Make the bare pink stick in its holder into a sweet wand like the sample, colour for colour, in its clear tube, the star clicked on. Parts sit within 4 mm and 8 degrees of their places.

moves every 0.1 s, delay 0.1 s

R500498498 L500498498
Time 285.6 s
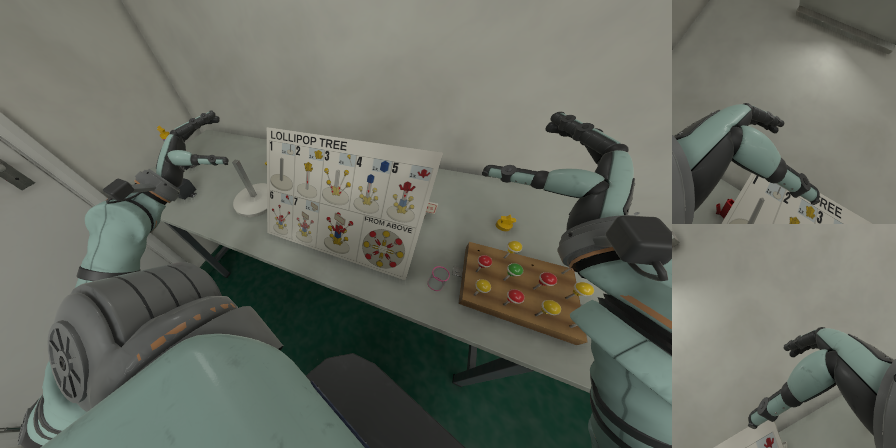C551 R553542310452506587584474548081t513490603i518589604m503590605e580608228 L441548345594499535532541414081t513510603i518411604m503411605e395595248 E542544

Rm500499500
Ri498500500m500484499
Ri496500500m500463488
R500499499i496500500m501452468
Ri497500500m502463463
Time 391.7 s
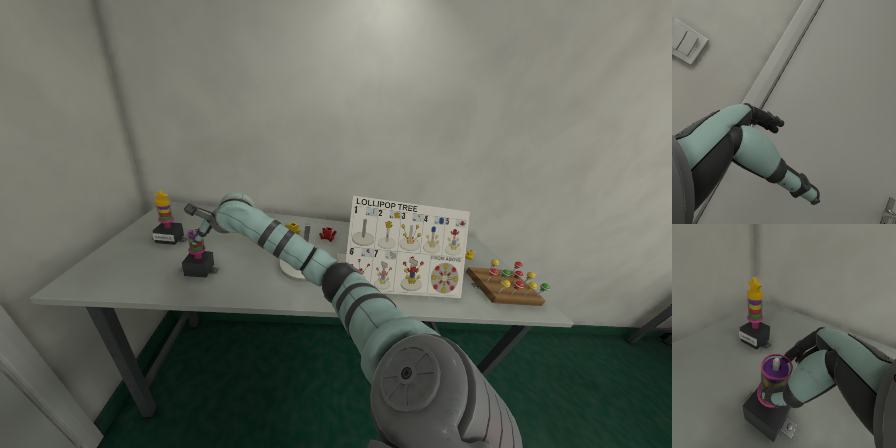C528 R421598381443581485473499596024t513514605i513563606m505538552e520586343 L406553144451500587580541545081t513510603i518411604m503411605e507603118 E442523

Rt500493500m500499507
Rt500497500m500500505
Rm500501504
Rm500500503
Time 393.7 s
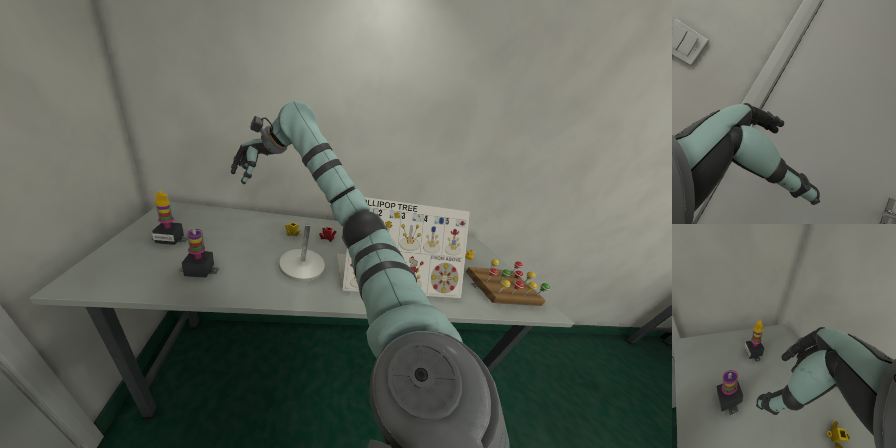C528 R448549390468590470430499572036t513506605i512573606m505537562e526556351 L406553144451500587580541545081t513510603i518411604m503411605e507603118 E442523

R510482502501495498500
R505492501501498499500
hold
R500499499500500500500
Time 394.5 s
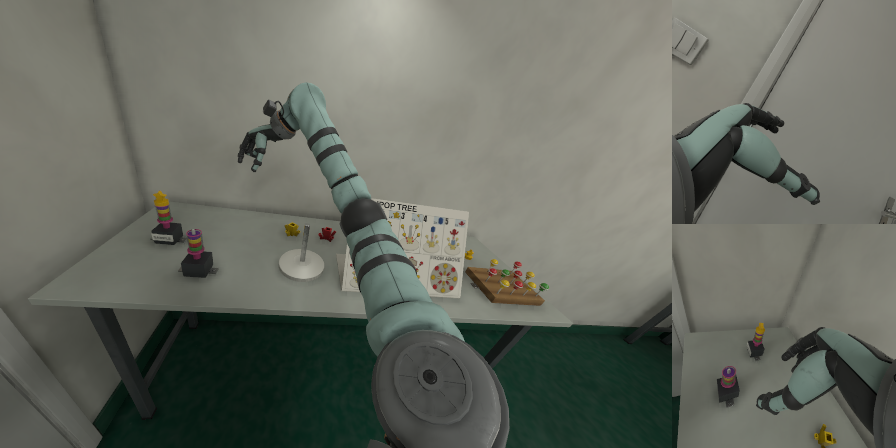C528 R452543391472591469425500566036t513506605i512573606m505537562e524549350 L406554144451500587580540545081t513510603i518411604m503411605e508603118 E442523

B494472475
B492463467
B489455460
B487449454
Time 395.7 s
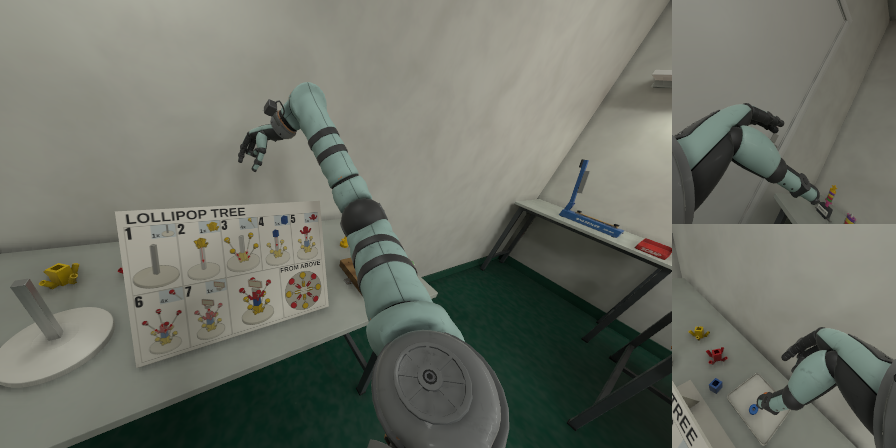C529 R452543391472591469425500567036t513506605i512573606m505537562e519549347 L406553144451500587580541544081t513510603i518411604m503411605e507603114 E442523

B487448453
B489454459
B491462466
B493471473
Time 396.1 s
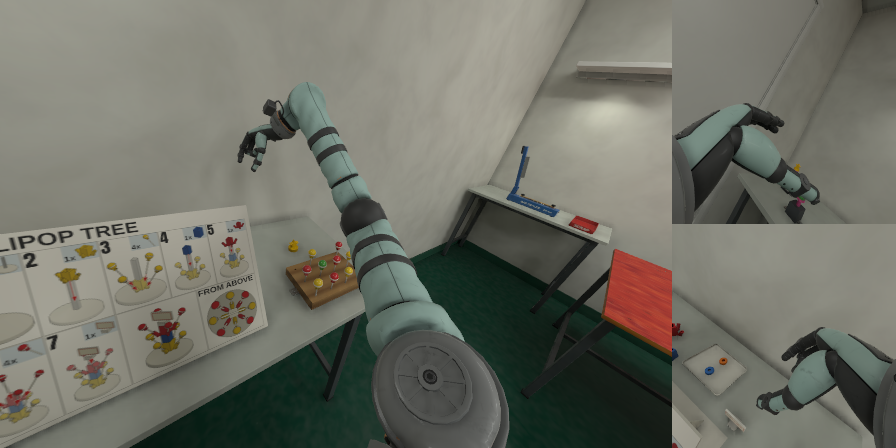C529 R452543391472591469425499567036t513506605i512573606m505537562e520549348 L406553144451500587580541545081t513510603i518411604m503411605e506603115 E442523

B495480481
B498489490
hold
hold
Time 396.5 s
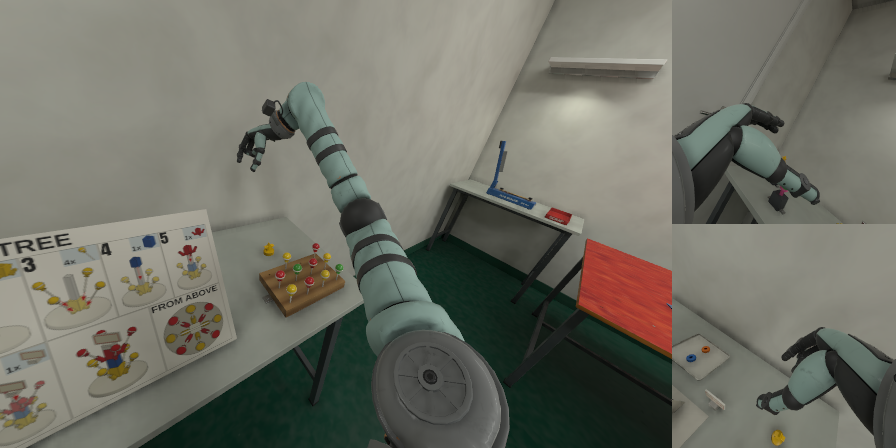C529 R451543391472591469425499567036t513506605i512573606m505537562e523549349 L405553144451500587580541545081t513510603i518411604m503411605e506603117 E442523

hold
hold
hold
hold
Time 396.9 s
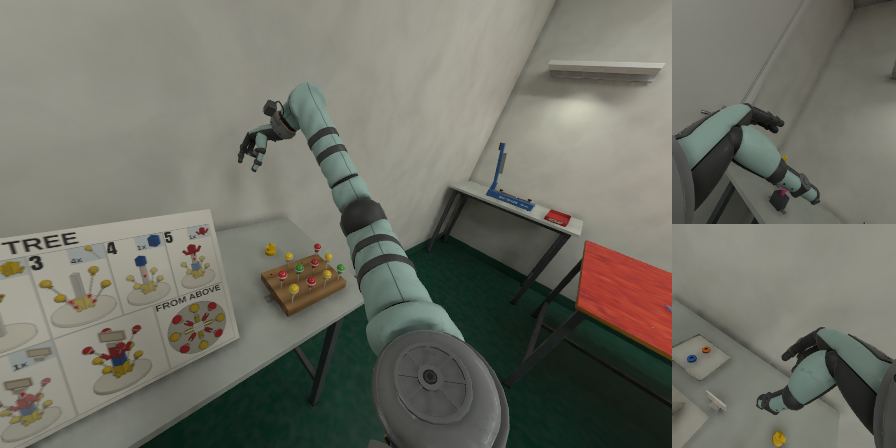C528 R452543391472591469425500567036t513506605i512573606m505537562e524549350 L406553144451500587580541545081t513510603i518411604m503411605e507603118 E442523

hold
hold
hold
hold
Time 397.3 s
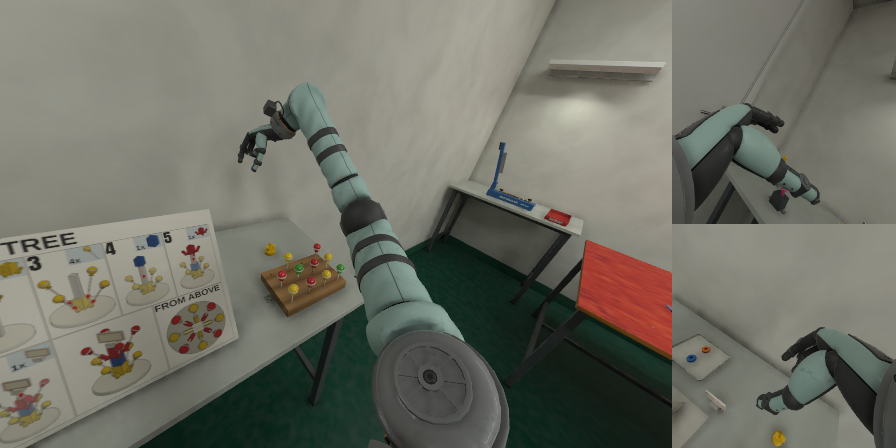C528 R452543391472591469425500567036t513506605i512573606m505537562e524549350 L406553144451500587580541545081t513510603i518411604m503411605e507603118 E442523

R502508505t500502500i500499500
R503519512500501500500t500508500i501493500m500500499
R504530519500502500500t500502500i500499500m501500500
R505538525500503500500t500499500m500500501
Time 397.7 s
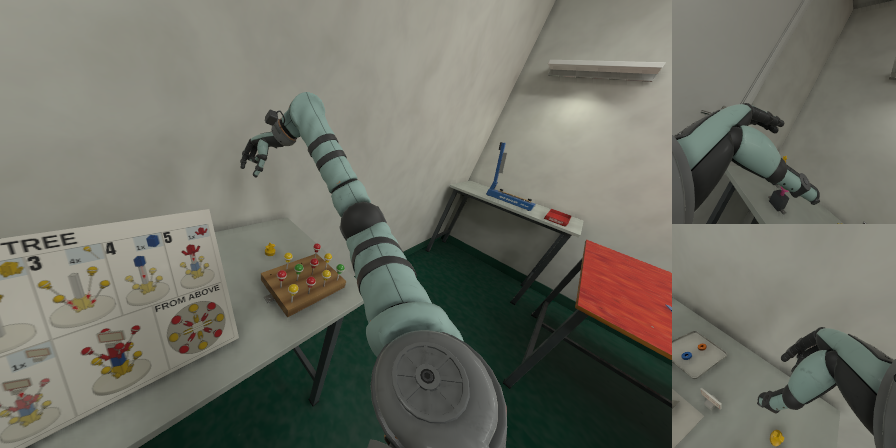C528 R452549395472591469426500567031t513509605i513569606m505537562e524551350 L406553144451500587580541545081t513510603i518411604m503411605e507603118 E442523

R507542527500503500500m500500501
R508544525501503500500
R510546523501503500500
R513545521500503500500
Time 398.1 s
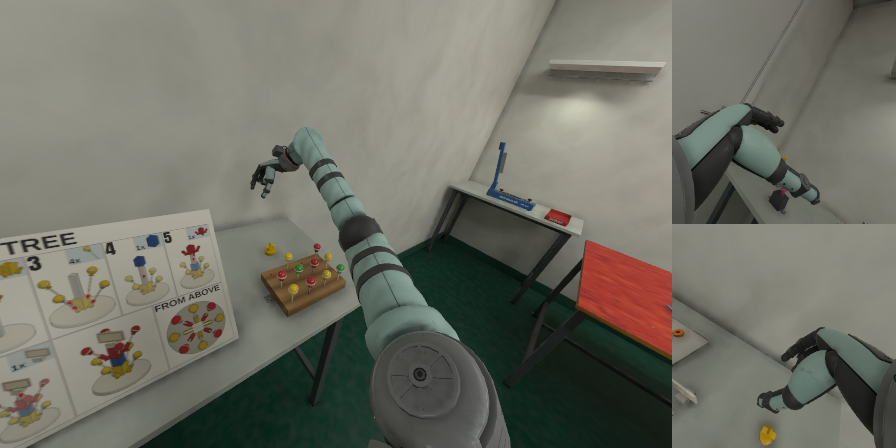C529 R455569407470591470429500570034t513507605i513571606m505537563e525558350 L406553144451500587580541545081t513510603i518411604m503411605e507603118 E442523

R514543517500503500500
R515540514
R516538511
R517537508
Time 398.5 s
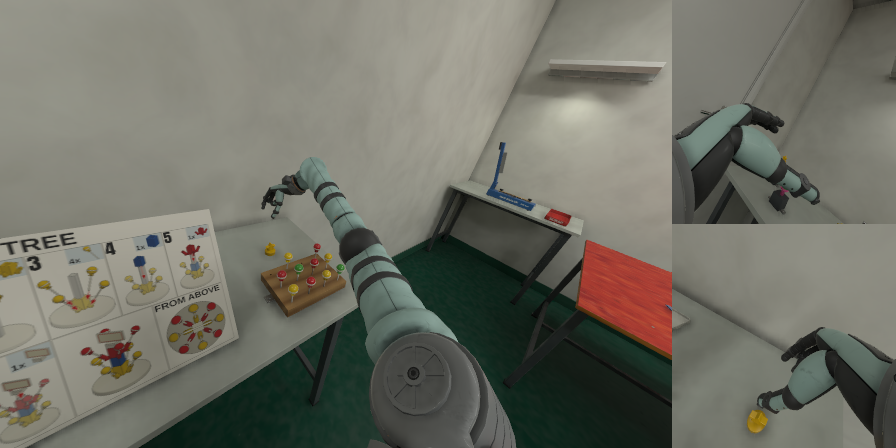C529 R461589414469591471431500572034t513507605i513571606m505537563e526566350 L406553144451500587580541545081t513510603i518411604m503411605e507603118 E442523

R519537506
R520535504
R517528503
R512520501
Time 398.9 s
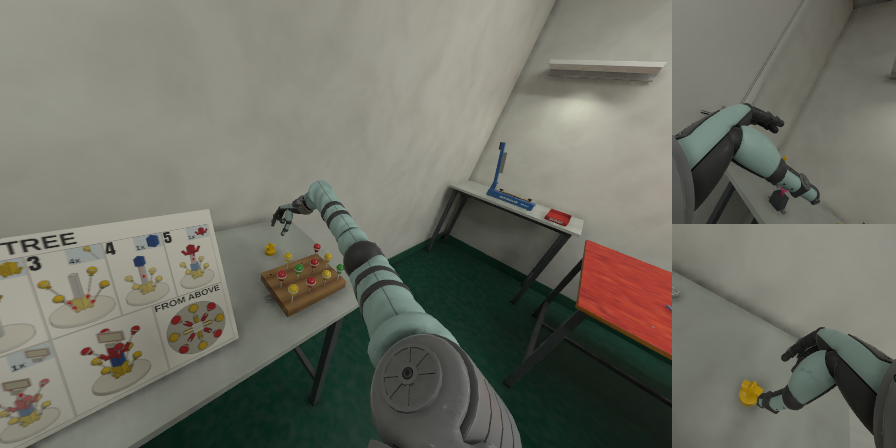C529 R469605417469591471431500572034t513507605i513571606m505537563e530573349 L406553144451500587580541545081t513510603i518411604m503411605e507603118 E442523

R507510500
hold
hold
hold
hold
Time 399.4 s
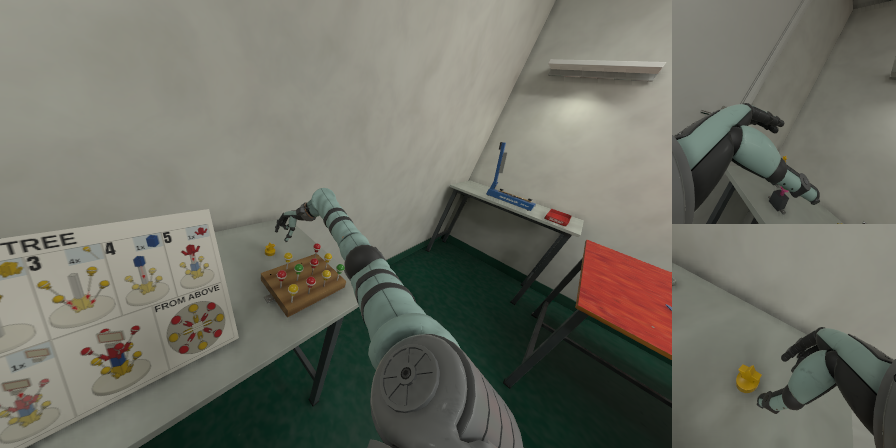C528 R471610418469591471431500572034t513507605i513571606m505537563e531575349 L406553144451500587580541545081t513510603i518411604m503411605e507603118 E442523

hold
R500497498
hold
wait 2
R494503496t500505500i500497500
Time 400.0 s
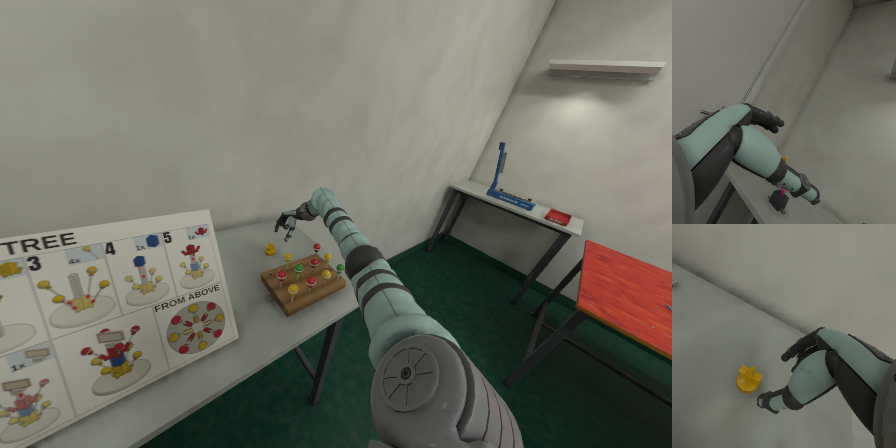C528 R471609418469591471431500572034t513507605i513571606m505537563e531575349 L406553144451500587580541545081t513510603i518411604m503411605e507603118 E442523

R488509492500499500500
R487512492i500497500
R489512493501499500500t500504500i500496500
R493512493t500504500i500495500
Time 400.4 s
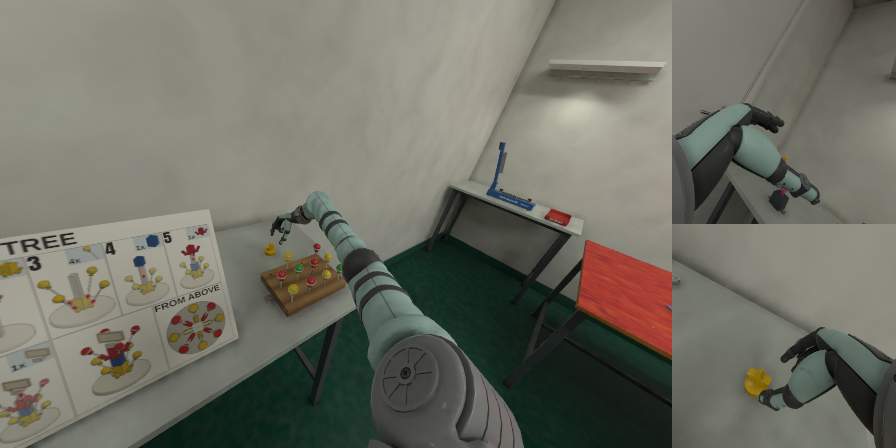C528 R467613416470591471430500572029t513511605i513569606m505537563e530578348 L406553144451500587580541545081t513510603i518411604m503411605e507603118 E442523

R495512494i500495500
R496512495t500509499i501491499m500500499
R497511495t500501500i500499500
R498505496
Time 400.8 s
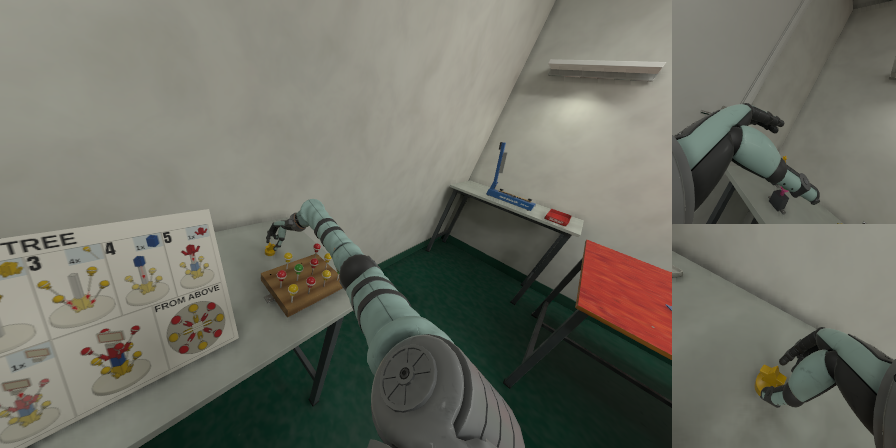C528 R464619414470591471430500571021t513516605i513563606m505537563e529581347 L406553144451500587580541545081t513510603i518411604m503411605e507603118 E442523

R499500498
Rm500500501
hold
Rt500503500i500496500
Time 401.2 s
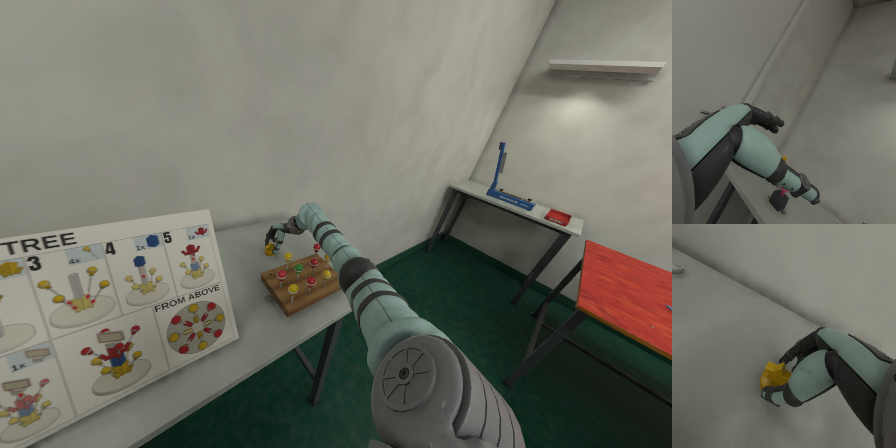C528 R463621413470591471430499572022t513515605i513563606m505537562e529582346 L406553144451500587580541545081t513510603i518411604m503411605e507603118 E442523

Rt500506500i500494500
Ri500493500
Rt500505500i500493500
Rt500505500i500493500
Rt499505500i500493500
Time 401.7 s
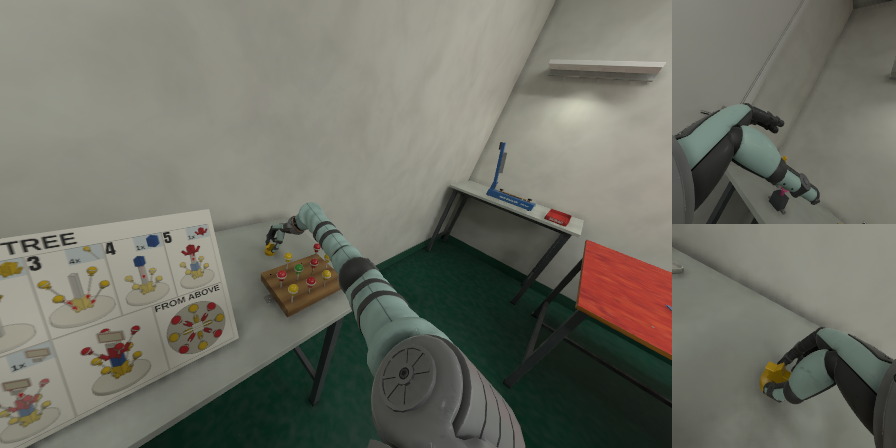C528 R463621413470591471430499571013t513521605i513557606m505537563e529582346 L406553144451500587580541545081t513510603i518411604m503411605e507603118 E442523

Rt500505500i501493500
Rt500505500i501493500
Rt500505500i501493500
Rt500501499
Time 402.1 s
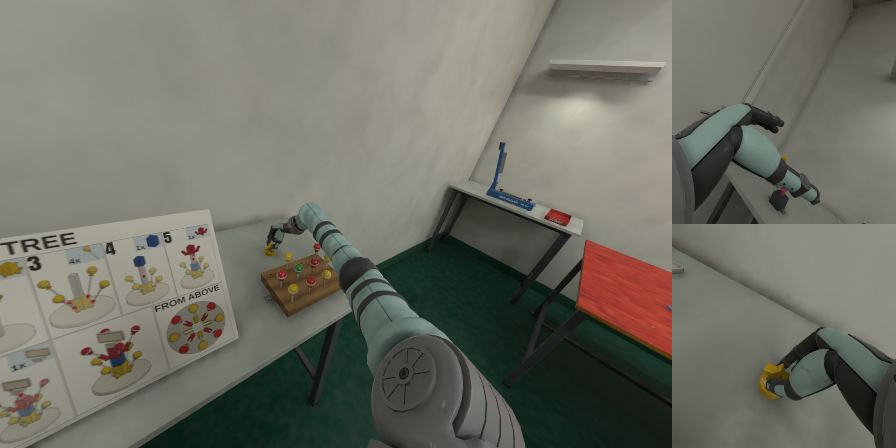C528 R463621413470591471430499572004t513526605i513549606m505537563e529582346 L406553144451500587580541545081t513510603i518411604m503411605e507603118 E442523

Rt500508497i501490496m500500499
Rt502516494i503485493m500500497
Rt502522492i503483491
Rm500500497
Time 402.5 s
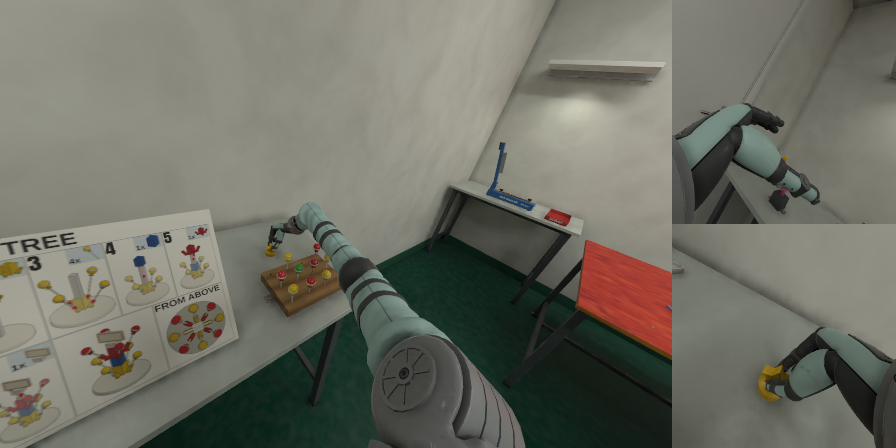C528 R463621413470591471430499572003t513525605i514545606m505537562e529582346 L406553144451500587580541545081t513510603i518411604m503411605e507603118 E442523

Rt503522492i502481491m500500497
Rt504520493i501480491
Rt505520493m500500497
R501496499
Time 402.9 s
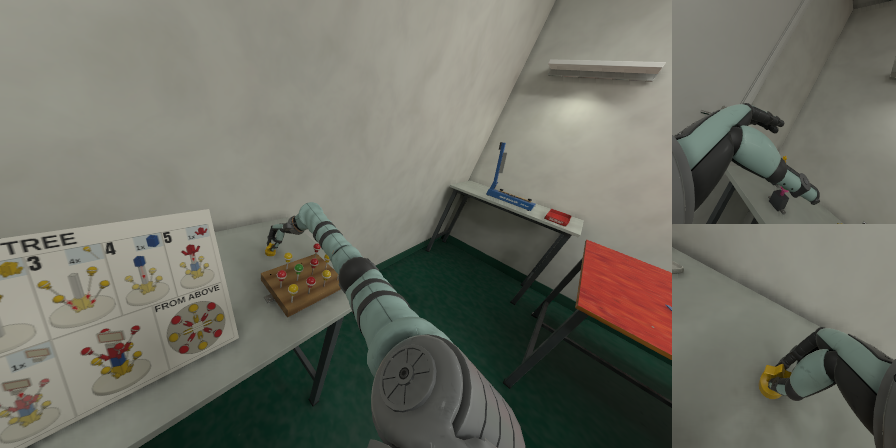C528 R463621413470591471430499571001t511528604i514547606m505537558e529582346 L406553144451500587580541545081t513510603i518411604m503411605e507603118 E442523

R501488499
R500478499m500500498
R497470498
R493464498
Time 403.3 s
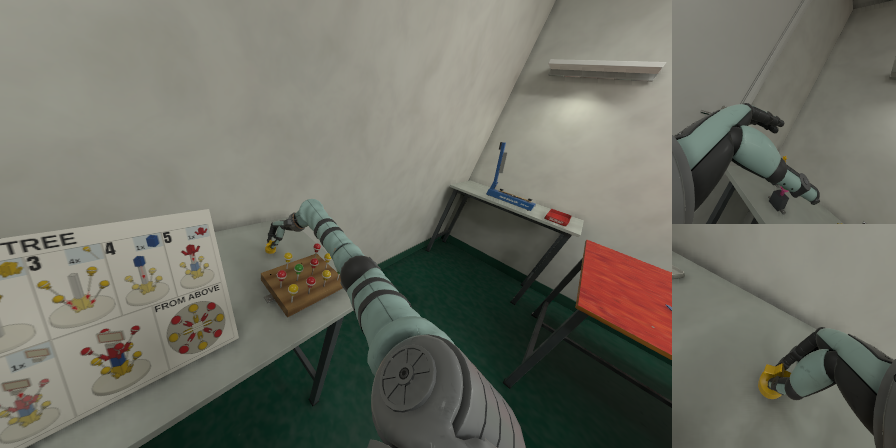C529 R463617413470591471430499571001t512528604i514547606m505537556e530581347 L406553144451500587580541545081t513510603i518411604m503411605e507603118 E442523

R488457498t505520493m500501498
R484451498
R482448494500501500500
R481448491500503500500
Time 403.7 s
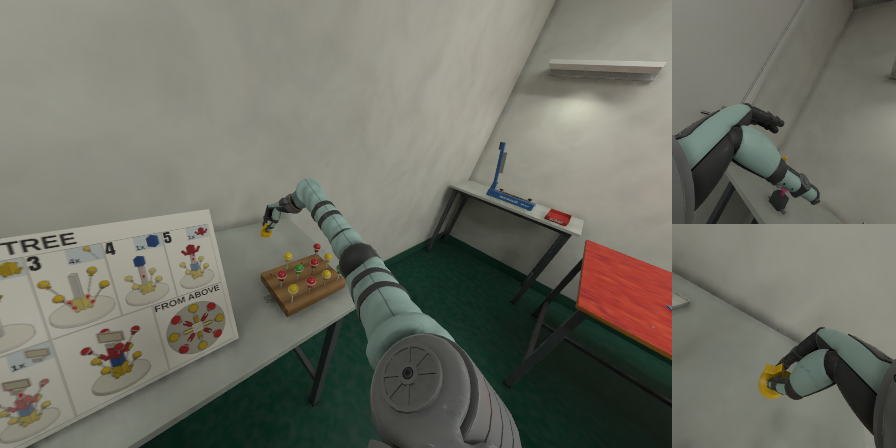C529 R458599412470591471430499572001t512528604i514547606m505538553e527573349 L406553144451500587580541545081t513510603i518411604m503411605e507603118 E442523

R481449487500506501500
R481450484500508501500
R481452483500508500500
R482456483500508500500
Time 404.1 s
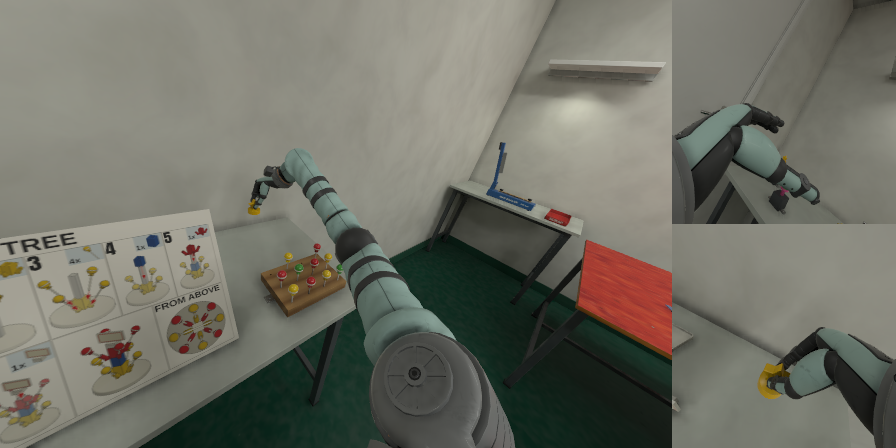C528 R449577407467591474436499577001t513528605i514547606m505538553e524565350 L406553144451500587580541545081t513510603i518411604m503411605e507603118 E442523

R486465485499506501500
R491476489499504501500
R496487494500503501500
hold
